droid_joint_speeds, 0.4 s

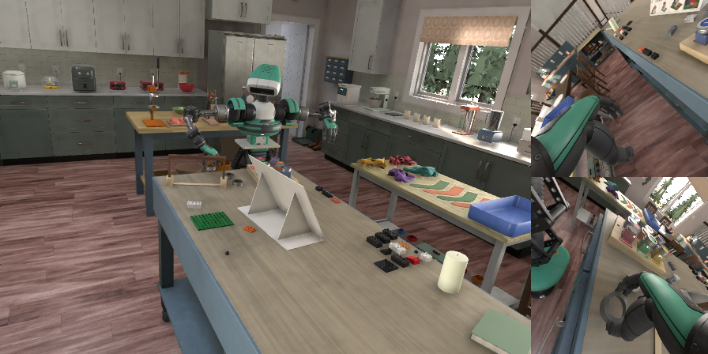R joints 84 90 -88 82 128 -78 -84, 395 -481 53, 0 0 -100, 33 94 0, 51, tips 15 13 124, 25 79 125, 6 79 125, -10 40 58, -21 40 53. L joints 70 77 -47 126 72 -84 45, 439 276 193, -1 0 -100, -100 0 1, 61, tips 15 -9 124, 24 -84 125, 6 -85 125, -10 -40 66, -22 -39 59. Torso joints 327. Base. Camera 2387 -1125 770, -84 42 -34, 42 90 8

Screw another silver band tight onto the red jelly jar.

[0.14, -0.26, 0.20, 0.06, -0.06, -0.49, -0.09, 0.62, 0.000, -0.009, 0.003, 0.000, 0.006, 0.002, 0.000, 0.005, 0.003, 0.000, 0.000, 0.000, -0.001, 0.004, -0.004, 0.00, 0.00, 0.00, 0.00, 0.00, 0.00, 0.00, 0.37, 0.000, 0.000, 0.000, 0.000, 0.000, 0.000, 0.000, 0.000, 0.000, 0.000, 0.000, 0.000, 0.000, 0.000, 0.000, 0.000, 0.000, 0.000, 0.000]
